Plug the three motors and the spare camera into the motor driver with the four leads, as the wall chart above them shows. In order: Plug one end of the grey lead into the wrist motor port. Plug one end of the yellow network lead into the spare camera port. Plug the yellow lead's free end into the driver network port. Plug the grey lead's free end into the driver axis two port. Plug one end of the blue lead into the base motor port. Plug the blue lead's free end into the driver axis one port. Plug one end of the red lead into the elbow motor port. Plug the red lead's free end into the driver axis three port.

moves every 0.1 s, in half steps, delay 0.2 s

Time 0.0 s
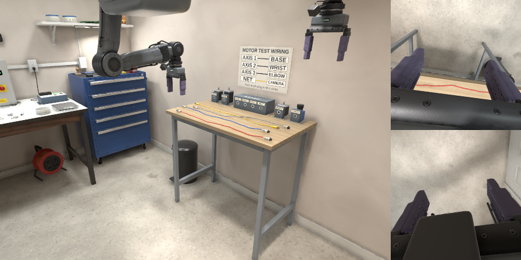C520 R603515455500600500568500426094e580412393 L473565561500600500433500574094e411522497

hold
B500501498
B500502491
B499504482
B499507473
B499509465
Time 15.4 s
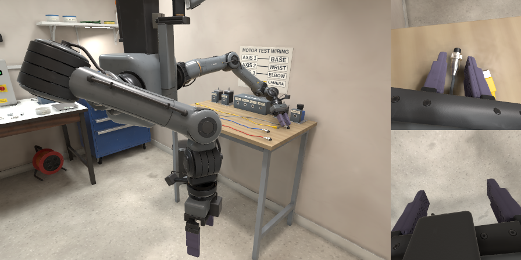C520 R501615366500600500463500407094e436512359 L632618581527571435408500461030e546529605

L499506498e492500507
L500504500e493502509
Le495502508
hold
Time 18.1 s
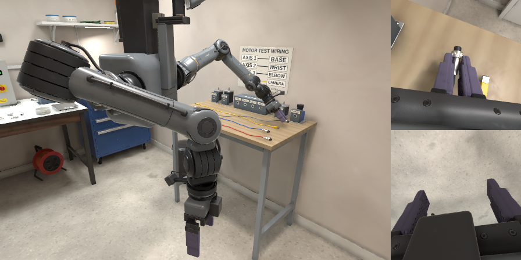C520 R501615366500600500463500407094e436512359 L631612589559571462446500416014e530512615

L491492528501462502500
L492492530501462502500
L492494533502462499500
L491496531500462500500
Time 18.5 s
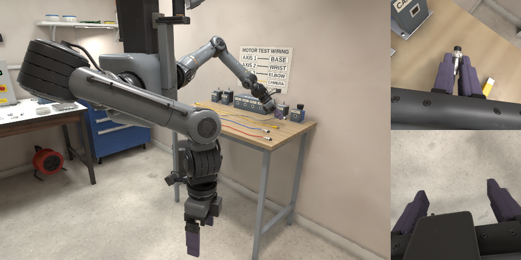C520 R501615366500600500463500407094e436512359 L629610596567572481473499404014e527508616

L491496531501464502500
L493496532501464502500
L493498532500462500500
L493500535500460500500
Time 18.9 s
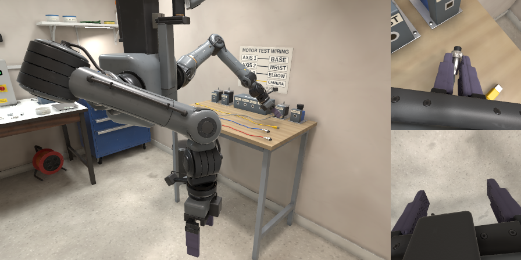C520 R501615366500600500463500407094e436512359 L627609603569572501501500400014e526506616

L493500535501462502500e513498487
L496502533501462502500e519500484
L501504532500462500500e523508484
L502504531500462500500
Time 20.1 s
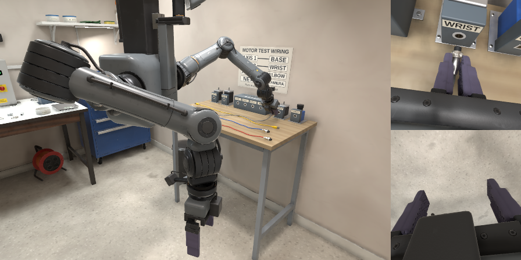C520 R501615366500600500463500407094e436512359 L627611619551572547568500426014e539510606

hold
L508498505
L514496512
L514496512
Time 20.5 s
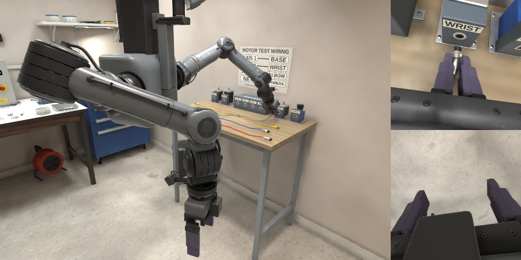C520 R501615366500600500463500407094e435512359 L627611619551572546568500426014e539510606

L511498510
L510500508
L510500508
L511498510
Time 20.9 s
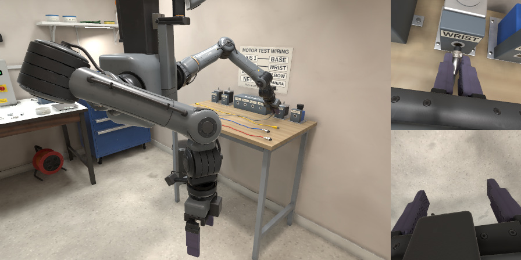C520 R501615366500600500463500407094e435512359 L630610621551572546568500426014e540511605

L513496511502500499500
L515494514
L519492516502500496500
L521490520
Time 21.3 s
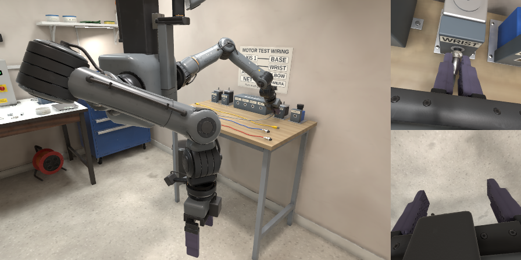C520 R501615366500600500463500407094e435512359 L631610623550573546567500426014e540511605

L521490520
L519488516504500495500
hold
hold
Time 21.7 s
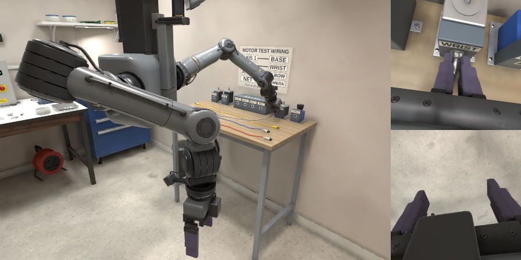C520 R500614366500600500463500407094e435512359 L632610623550573546567500426014e540511605

L511494510503500493511
L504500502503500493517
L501500502504500495500
hold
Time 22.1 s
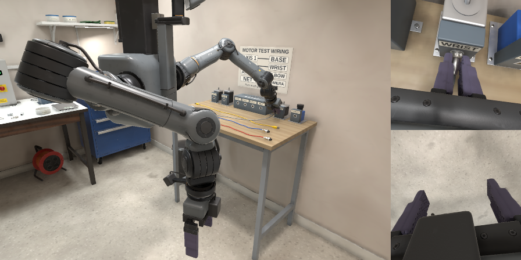C520 R501614366500600500463500407094e436512359 L632610623551573546567500426014e540512605

hold
hold
hold
hold
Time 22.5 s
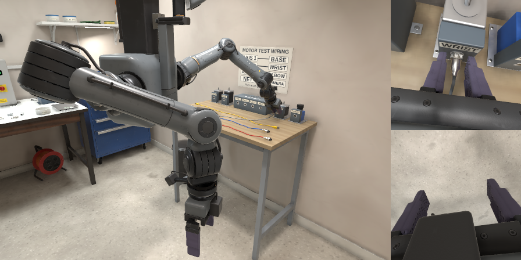C520 R501615366500600500463500407094e436512359 L632610624552571547567500426031e540512605

L501494497500508500500
L499488494500516500500
L495482491500524500500
L492478486500532500500
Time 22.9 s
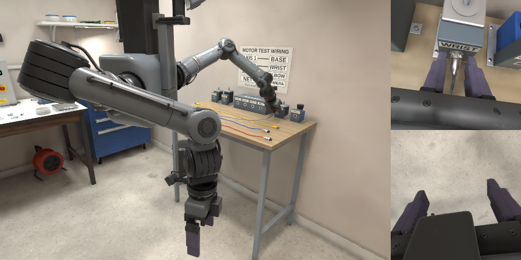C520 R501615366500600500463500407094e435512359 L632609623554571545564500423031e538511607

L489474481500536500500
L484472477500536500500
L479474473500536500500
L477480469500536500500e458470516
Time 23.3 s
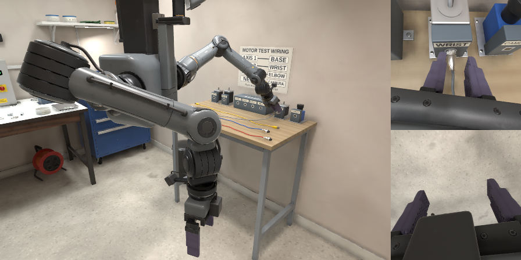C520 R501615366500600500463500407094e435512359 L630604620563571531544500410031e527506615

L473486467500536500500e464472510
L472490465500536500500e466476509
L471496466498536501500e470482509
L471500466498536501500e475486505
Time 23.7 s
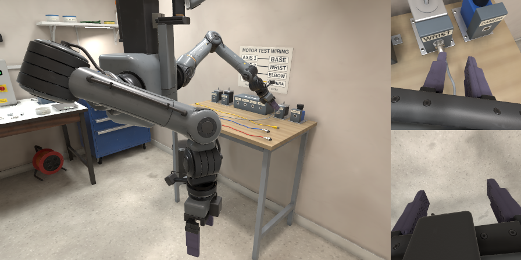C520 R501615366500600500463500407094e436512359 L624600613569571513517500402031e519500618

L469504465500536500500e480490505
L471508464499536498500e484494505
L471512464499536498500
L472516465500536500500
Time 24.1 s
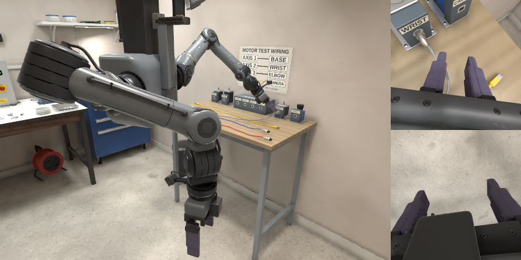C520 R501615366500600500463500407094e436512359 L618600605570571493490500401031e514498619

L473516467498536501500
L475520466498534501500
L476524468500534500500
L479526468500536500500
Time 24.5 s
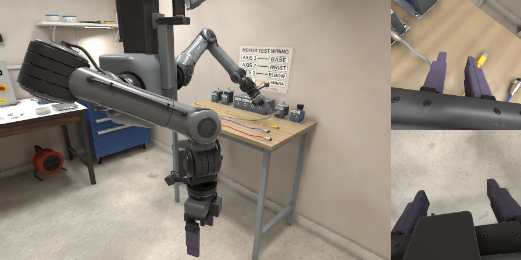C520 R501615366500600500463500407094e436512359 L611604597566571474463500407031e514499620

L485526474500536500500
L490524480500534500500
L496520486498528501500
L499514491498520501500
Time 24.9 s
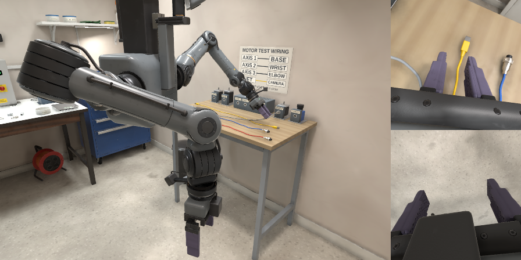C520 R501615366500600500463500407094e436512359 L607609591556571458440500420031e516504621

L500508496500510500500
hold
L500500500
hold
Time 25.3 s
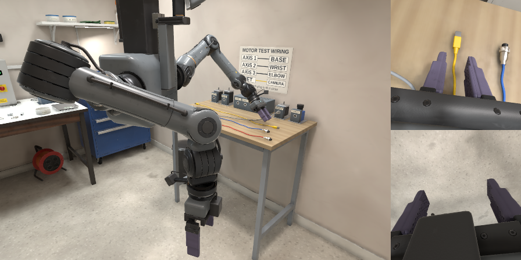C520 R501615366500600500463500407094e436512359 L607612589550571450430500429031e518507622

L503500498
L519504481
L535510465
L537516464
L528520474
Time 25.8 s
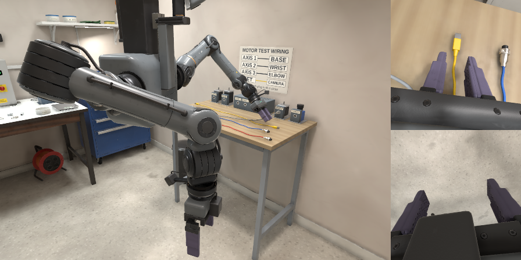C520 R501615366500600500463500407094e436512359 L610613586550571450430500429031e520510622

L517520485
L508518493
L503514498
L502512499e508506498
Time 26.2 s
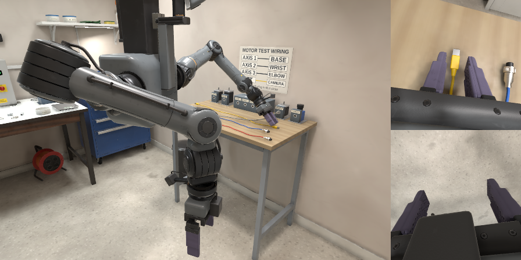C520 R501615366500600500463500407094e436512359 L615617581550571451430500428031e523516622

L500508500
L500506500
L500506500
L500504500
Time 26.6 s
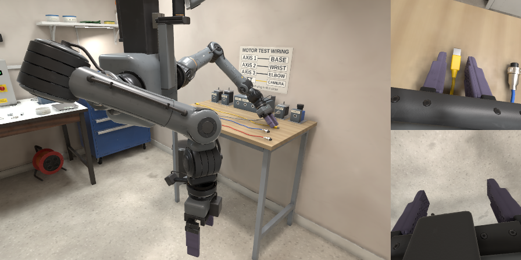C520 R501615366500600500463500407094e436512359 L616619581551571451430500428031e524517622

hold
L500504500500500500470
hold
hold
hold
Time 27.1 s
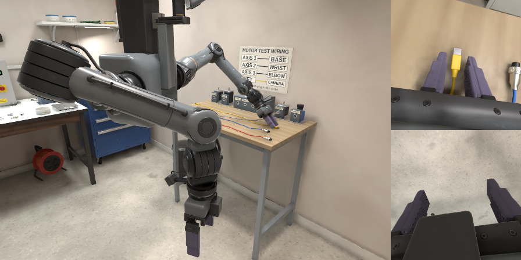C520 R501615366500600500463500407094e436512359 L616619581551571450430500429029e524518622

hold
hold
hold
hold
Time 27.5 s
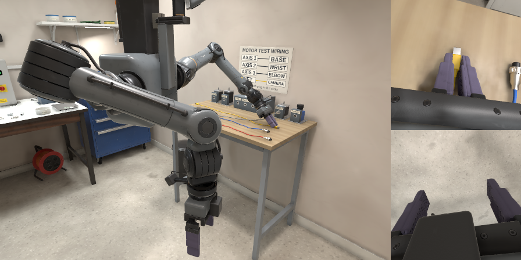C520 R501615366500600500463500407094e436512359 L616619581551571450430500429013e524518622

L499500498500492500500
L502494499500484500500
L507486503500476500500
L511478507500468500500
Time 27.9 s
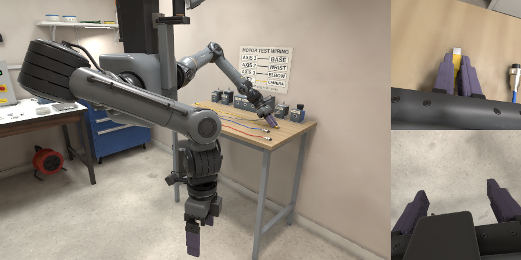C520 R501615366500600500463500407094e436512359 L616619581553571454435500424013e524517622

L517476509500464500500
L523478507500464500500
L528480509500464500500
L529482510500464500500
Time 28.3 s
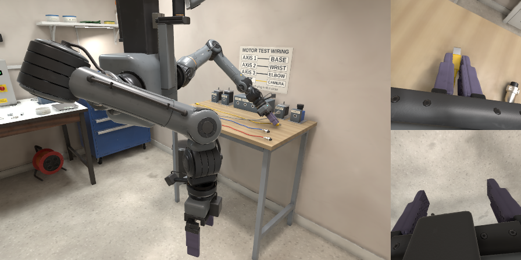C520 R501615366500600500463500407094e436512359 L620614583564571469456500410013e522513622

L529484513500464500500
L531486512500464500500e520498486
L532490514501464502500e525498480
L532492514501464502500
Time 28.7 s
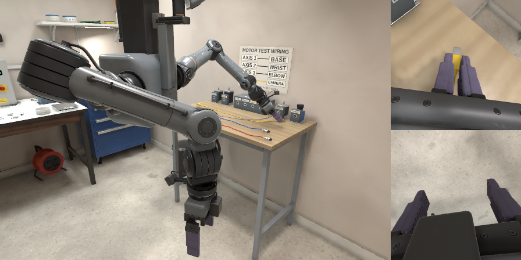C520 R501615366500600500463500407094e436512359 L626611586570571487482499402013e525513621

L533492515500464500500
L531492516502464499500
L530494515502466499500
L530496515500466500500
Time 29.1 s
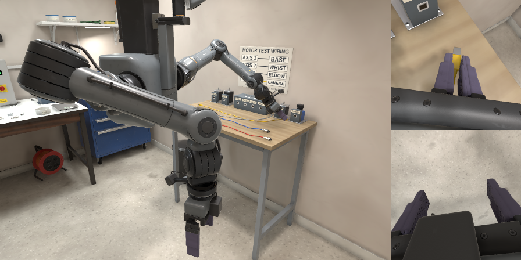C520 R501615366500600500463500407094e436512359 L633609589570571507510500401013e532513615

L529498518500464500500
L527500519500464500500
L527502519501464502500
L526502520501464502500
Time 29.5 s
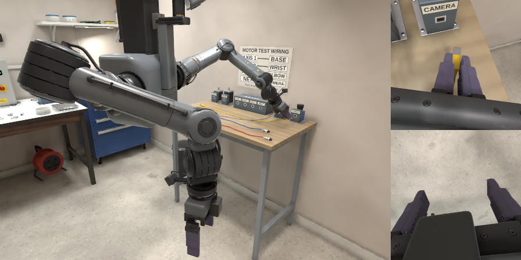C520 R501615366500600500463500407094e436512359 L640608593566571525536499407013e541513604

L520504518500464500500
L513504518500466500500
L509504515502472499500
L506502510502480499500
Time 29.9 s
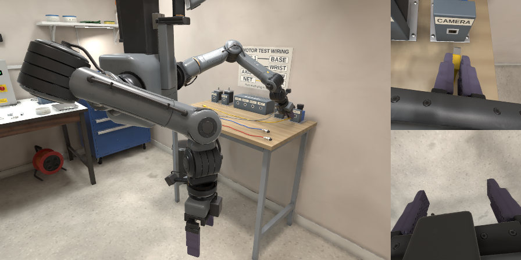C520 R501615366500600500463500407094e436512359 L644609597557571542560500420013e550515592

L503500505500488500500
L501500502
hold
hold
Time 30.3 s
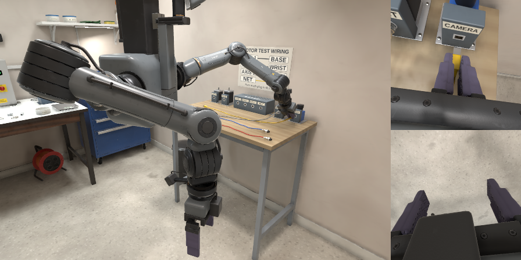C520 R501615366500600500463500407094e436512359 L645610598552571548568500426013e553517588

hold
L506498506
L512498512
L513498511
L512498509
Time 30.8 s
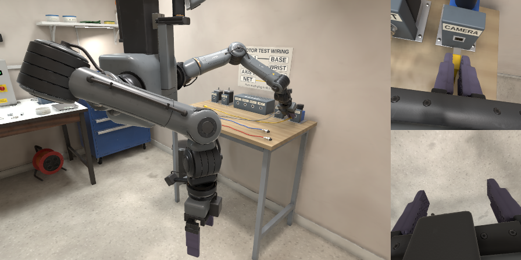C520 R501615366500600500463500407094e435512359 L646609600552571548568500426013e553517588

L510500508
L510500508
L511498510
L513496513502500499500
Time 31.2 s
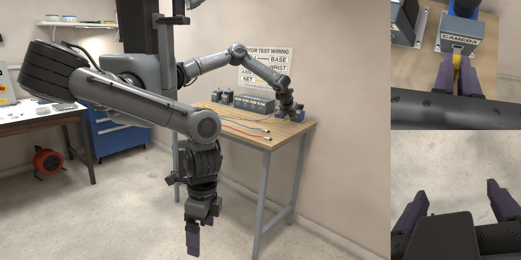C520 R501615366500600500463500407094e435512359 L649609602552571547568500426013e554518587

L515494517
L517492518502500496500
L519490519
L522490522504500495500
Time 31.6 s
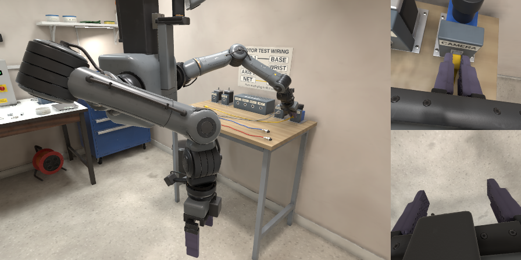C520 R501614366500600500463500407094e435512359 L650609603552571547567500426013e554519587

L519488519
hold
hold
L510494508503498493512
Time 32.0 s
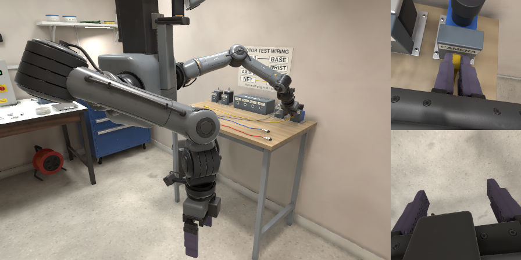C520 R500614366500600500463500407094e435512359 L651609604552572547567500426013e554519586

L502500503503498493517
L501500502
L501500502503500498500
hold
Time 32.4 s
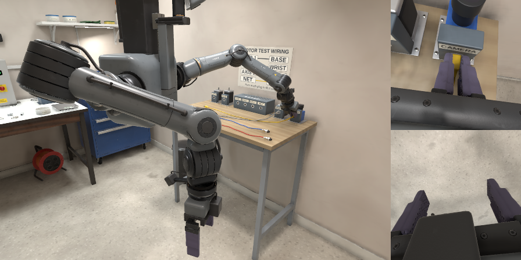C520 R501615366500600500463500407094e436512359 L651610604553570547567499426013e554519587

hold
hold
hold
hold
L493486497500494500500
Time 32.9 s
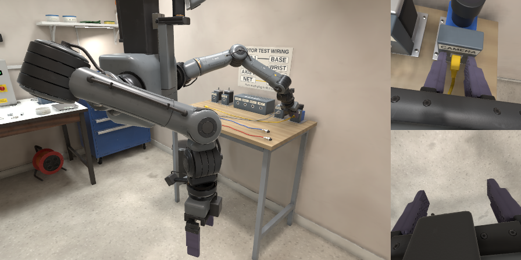C520 R501615366500600500463500407094e436512359 L651610604553570548567500426030e554519586

L484472496500486500500
L468464501500480500500
L448464510500474500500
L426470528500472500500
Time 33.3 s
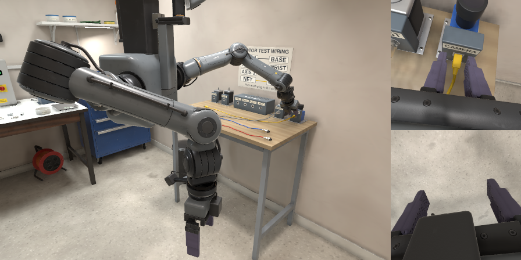C520 R501615366500600500463500407094e435512359 L647604603549569553574500432030e554516586

L411480546500472500500
L406488557500472500500
L406492561501472502500
L409498562499472503500e470476532
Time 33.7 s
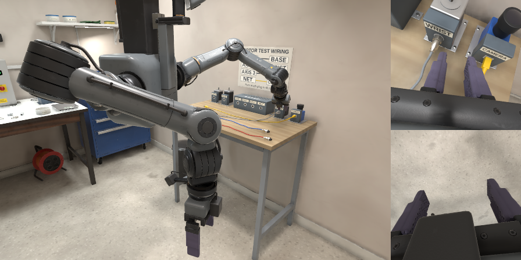C520 R501615366500600500463500407094e435512359 L629599612537569562586499449030e547511595

L408500564498470501500e469468523
L408502564500470500500e471468517
L409504566501472502500e473472516
L411504565501472502500e473476516
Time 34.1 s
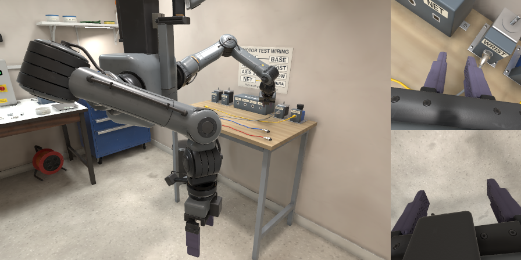C520 R501615366500600500463500407094e436512359 L609599626523570568595499469030e540505601

L411506565500472500500e472474512
L411506565498472501500e470482520
L411504565499472503500e466494532
L411508565501472502500e470494525
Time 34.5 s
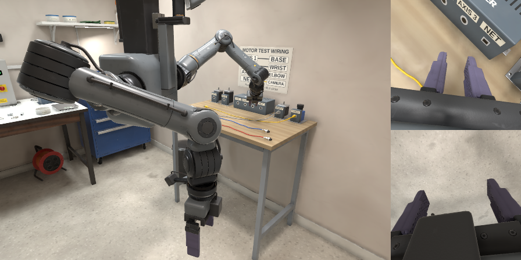C520 R501615366500600500463500407094e435512359 L589600640508570571599499489030e533500606

L414508566500472500500e475486513
L415508565500472500500e472490519
L415508565500472500500e469500526
L414510566500472500500e469502526
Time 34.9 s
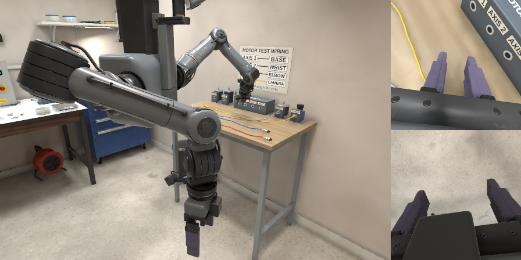C520 R501615366500600500463500407094e435512359 L569602655493570571599500511030e526498611

L414512566500472500500
L415512565500472500500
L417514564498472501500
L417516564498472501500
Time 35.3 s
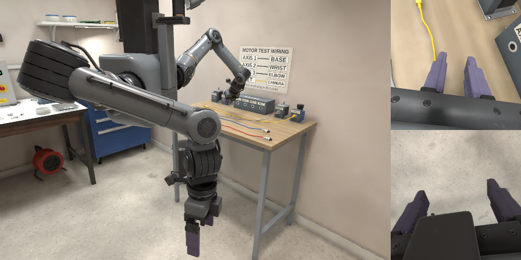C520 R501615366500600500463500407094e435512359 L550605669478570567595499532030e520499616

L419516563500472500500
L430518554500472500500
L442518544500474500500
L458516532500478500500
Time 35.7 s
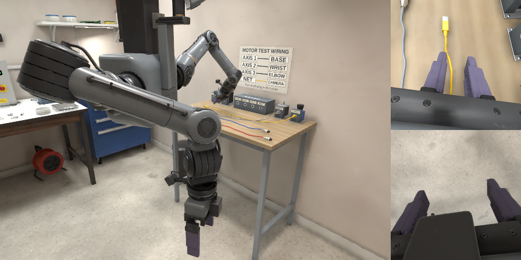C520 R501615366500600500463500407094e435512359 L533608683464571560586500552030e516502621

L473516521500484500500
L487510510
hold
hold
